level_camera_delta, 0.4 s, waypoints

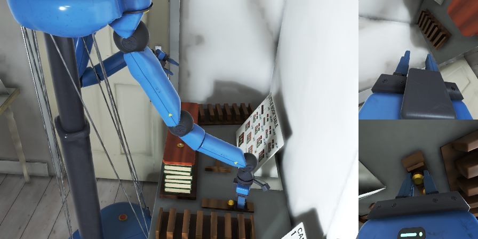R 284 1183 1110, 1 100 0, -34 0 -94, 29. L -17 841 1673, 74 58 35, -52 81 -25, 43. Base. Camera 1209, 1 57 82, 100 -2 0

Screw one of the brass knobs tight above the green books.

R500478499500500500492 L500500500 B500500500
